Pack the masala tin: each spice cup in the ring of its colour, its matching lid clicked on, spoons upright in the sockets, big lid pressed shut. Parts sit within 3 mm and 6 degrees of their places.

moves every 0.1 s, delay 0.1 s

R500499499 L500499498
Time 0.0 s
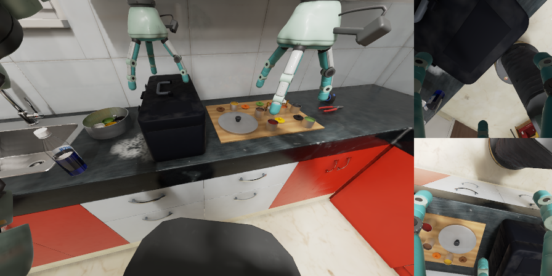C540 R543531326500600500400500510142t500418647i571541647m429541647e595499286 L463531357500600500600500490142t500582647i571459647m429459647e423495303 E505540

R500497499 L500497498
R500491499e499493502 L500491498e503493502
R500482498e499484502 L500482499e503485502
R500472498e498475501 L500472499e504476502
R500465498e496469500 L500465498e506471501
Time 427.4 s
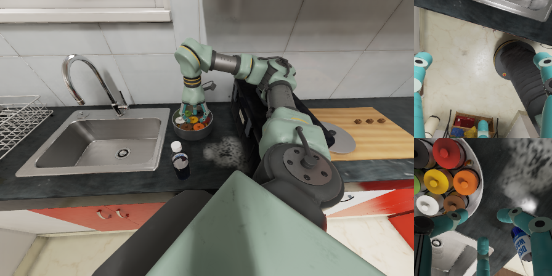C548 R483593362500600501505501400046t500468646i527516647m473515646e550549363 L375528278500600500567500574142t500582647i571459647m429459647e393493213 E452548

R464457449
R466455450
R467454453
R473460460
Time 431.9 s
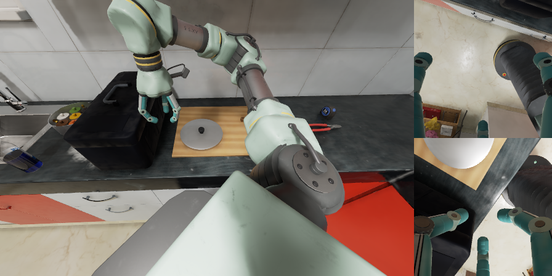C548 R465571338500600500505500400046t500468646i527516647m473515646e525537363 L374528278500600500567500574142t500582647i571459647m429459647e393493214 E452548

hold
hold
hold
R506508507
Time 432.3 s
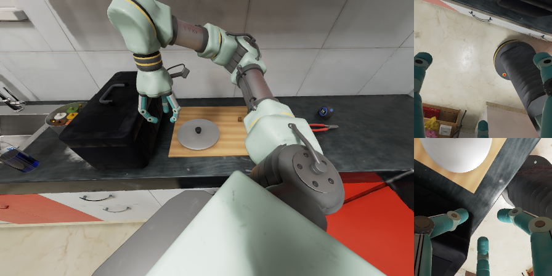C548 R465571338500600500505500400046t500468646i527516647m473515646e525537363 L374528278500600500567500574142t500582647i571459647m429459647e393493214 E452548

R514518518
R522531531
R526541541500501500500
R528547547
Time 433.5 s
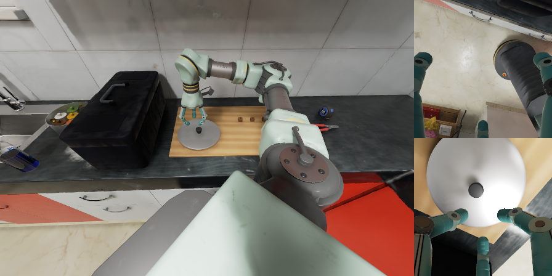C548 R486607374500600499503499400046t500468646i527516647m473515646e556556361 L375528278500600500567500574142t500582647i571459647m429459647e393493213 E452548

R507509509501501500500
hold
hold
R500499499
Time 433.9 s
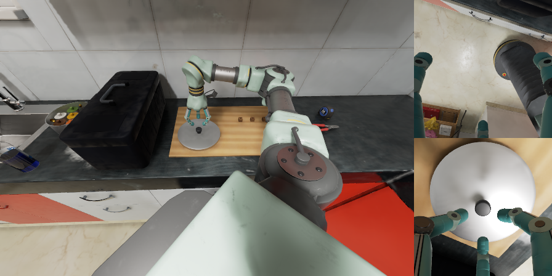C548 R489611378500600500503500400046t500468646i527516647m473515646e557557361 L375528278500600500567500574142t500582647i571459647m429459647e393493213 E452548

hold
R500500499
R499509499
R499520499
R499532499
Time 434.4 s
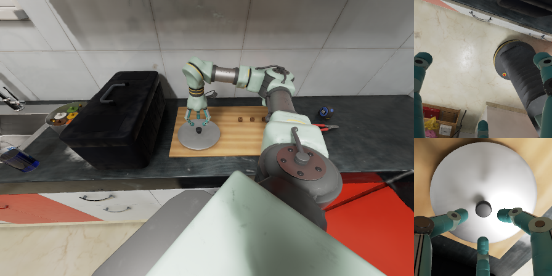C548 R488614378500600500503500400046t500468646i527516647m473515646e557558361 L375528278500600500567500574142t500582647i571459647m429459647e393493213 E452548

R500538499
R500535498
R501528498
R501516498500500500500
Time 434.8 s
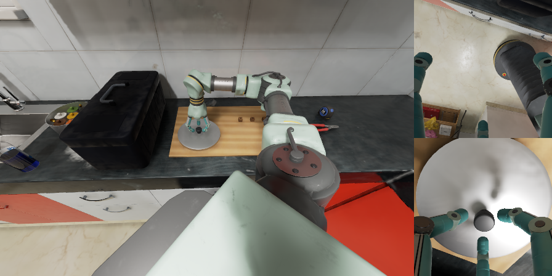C548 R488625378500600500503500400046t500468646i527516647m473515646e557562360 L375528278500600500567500574142t500582647i571459647m429459647e393493213 E452548

hold
R500502498
hold
hold
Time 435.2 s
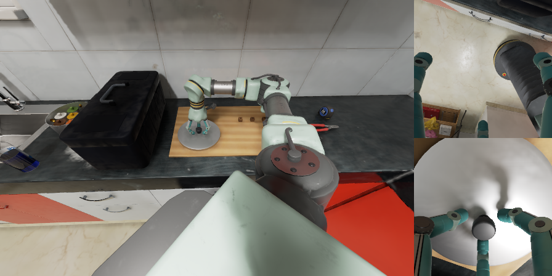C548 R488627378500600500503500400046t500468646i527516647m473515646e557563360 L375528278500600500567500574142t500582647i571459647m429459647e393493213 E452548

hold
Rt500503500i497498500m503498500
Rt500504500i496498500m504498500
Ri496498500m504498500
Rt500504500i496498500m504498500
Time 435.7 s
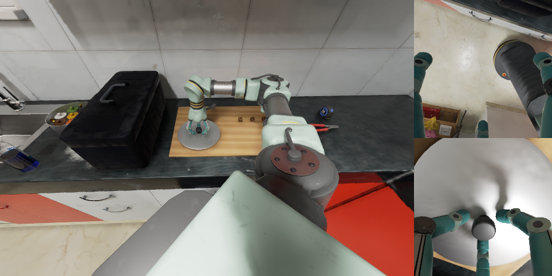C548 R488627378500600500503500400039t500472646i524514647m476514646e557563360 L375528278500600500567500574142t500582647i571459647m429459647e393493213 E452548

Rt500504500i496497500m504498500
Rt500504500i496497500m504498500
Rt500504500i496497500m504498500
Rt500504500i496498500m504498500
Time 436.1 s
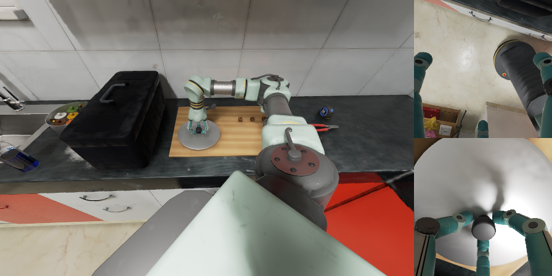C548 R488627378500600500503500400030t500477646i520511647m481511646e557563360 L375528278500600500567500574142t500582647i571459647m429459647e393493213 E452548

R500498499t500504501i499500500m504497500
Rt500504501m502499500
Rt500504498i492495496m506496497
Rt500512493i480488489m518490490
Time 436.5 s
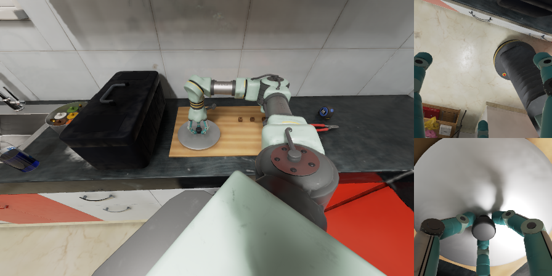C548 R488627378500600500503500400025t500480647i519511647m483510647e557563360 L375528278500600500567500574142t500582647i571459647m429459647e393493213 E452548

Rt500519489i472484482m526485483
hold
R500495498t500518490i475486484
R500483498t500519490m524487484
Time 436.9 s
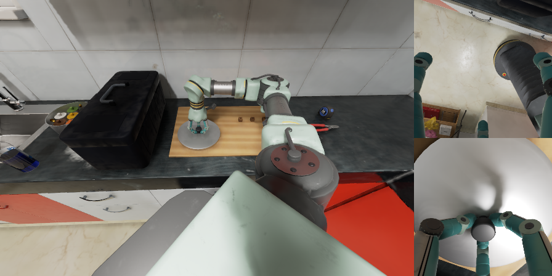C548 R488627378500600500503500400020t500481645i516509645m485508645e557563360 L375528278500600500567500574142t500582647i571459647m429459647e393493213 E452548

R500468499i475485483m525487483
R500449499i474485483
R499435496t500520488i473484481m526486481
R494429485t500520489m526486482
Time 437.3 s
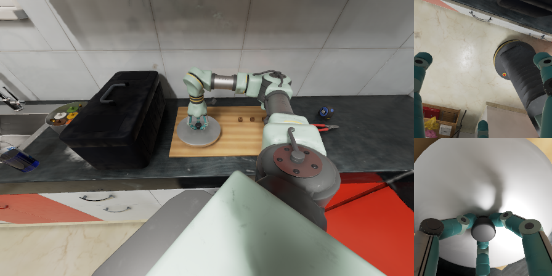C548 R488615378500600500503500400020t500482645i516509645m485508645e557558361 L375528278500600500567500574142t500582647i571459647m429459647e393493213 E452548

R487431473
R481437460
R477443452
R475446448
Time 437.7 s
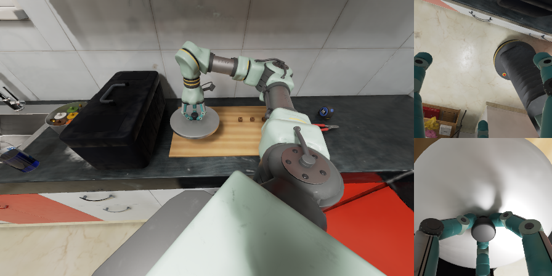C548 R483596368500600500503500400019t500482645i516509645m485508645e552551362 L375528278500600500567500574142t500582647i571459647m429459647e393493213 E452548

R474447446500499500500
R474448445
R474448445
R474449445
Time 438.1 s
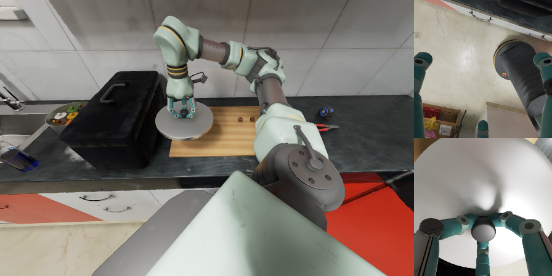C548 R475580352500600500503500400019t500482645i516509645m485508645e541543364 L375528278500600500567500574142t500582647i571459647m429459647e393493213 E452548

R475450447
R479457454
R484466463
R490478476
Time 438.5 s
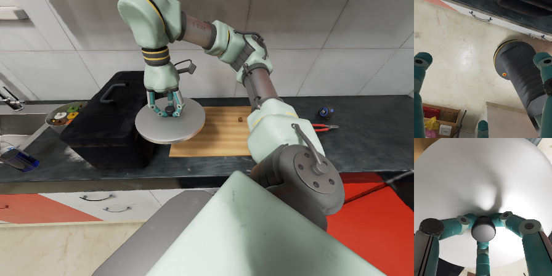C548 R468566338500600500503500400019t500482645i516509645m485508645e528534363 L375528278500600500567500574142t500582647i571459647m429459647e393493214 E452548

hold
hold
Rt500520489i474483482m526487483
hold
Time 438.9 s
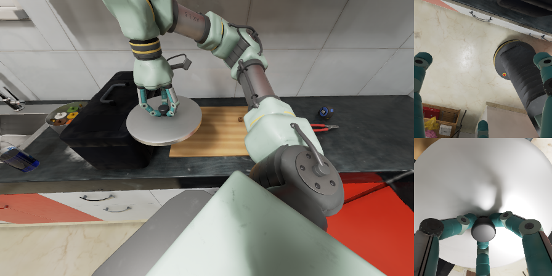C548 R467564335500600500503500400019t500482645i516509645m485508645e525532362 L375528278500600500567500574142t500582647i571459647m429459647e393493213 E452548

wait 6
R501498498
B504503500
B509508500
B515512499
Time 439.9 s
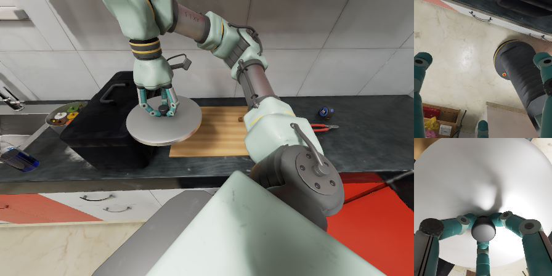C548 R467564335500600500503500400019t500482645i516509645m485508645e523533362 L375528278500600500567500574142t500582647i571459647m429459647e391493214 E452548

B519516499
R497498499 B524520500
B529524500
B533527499
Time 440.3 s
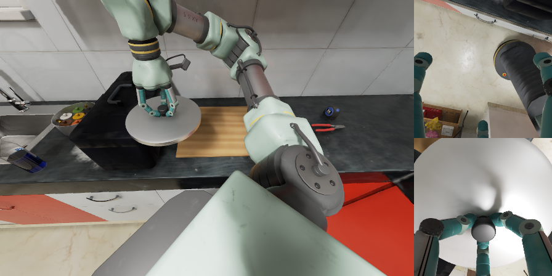C548 R466564335500600500503500400019t500482645i516509645m485508645e522532362 L374528278500600500567500574142t500582647i571459647m429459647e390493214 E452548

B537530499
B541534499
B544537499
B547539498
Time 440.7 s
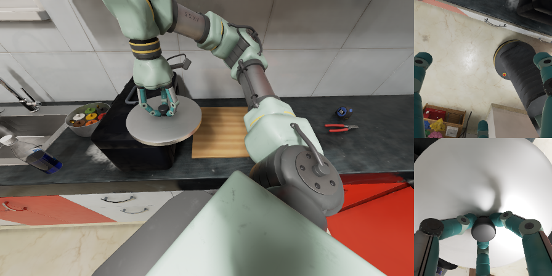C548 R467564335500600500503500400019t500482645i516509645m485508645e521532362 L375528278500600500567500574142t500582647i571459647m429459647e389493214 E452548

B550541499
Ri474482482m526488483 B552543499
B554544499
B555545498
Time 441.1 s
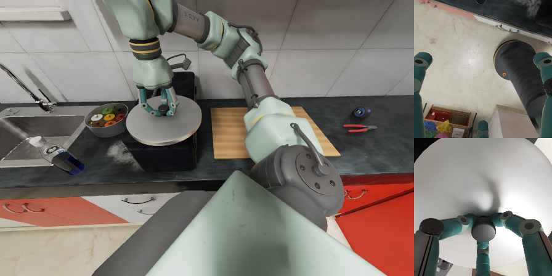C548 R467564335500600500503500400019t500482645i516509645m486508645e521532362 L375528278500600500567500574142t500582647i571459647m429459647e389493214 E452548

B556546498
B557547498
B557547499
B556547499
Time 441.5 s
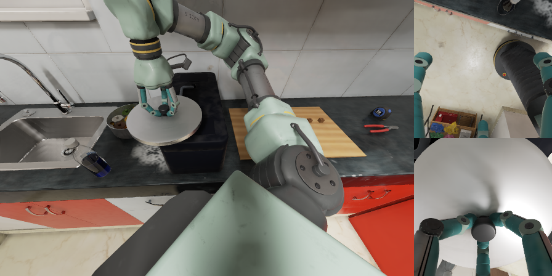C548 R467564335500600500503500400019t500482645i516509645m486508645e521532362 L375528278500600500567500574142t500582647i571459647m429459647e389493214 E452548

B555546499
B554545498
B552543498
B550541499
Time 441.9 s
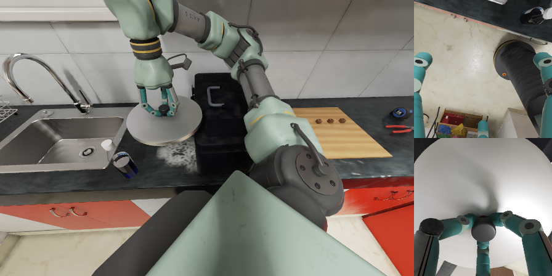C548 R467564335500600500503500400019t500482645i516509645m486508645e522532362 L375528278500600500567500574142t500582647i571459647m429459647e390493214 E452548

B548539499
B545537499
B541534499
B537531499
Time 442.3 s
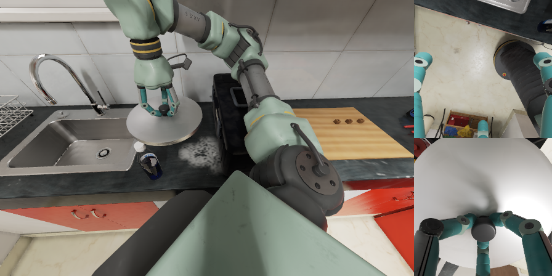C548 R467564335500600500503500400019t500482645i516509645m486508645e523532362 L375528278500600500567500574142t500582647i571459647m429459647e391493213 E452548

B534528499
B529524499
B525520499
B520517499
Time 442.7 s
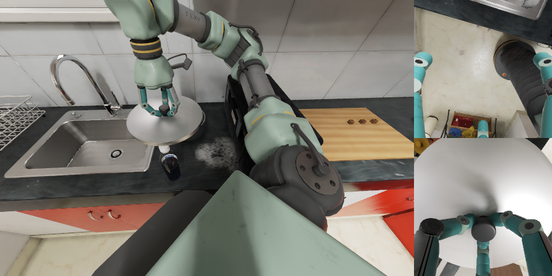C548 R468564335500600500503500400019t500482645i516509645m486508645e525532362 L375528277500600500567500574142t500582647i571459647m429459647e393493213 E452548

B515513500
B510508500
B506504500
hold
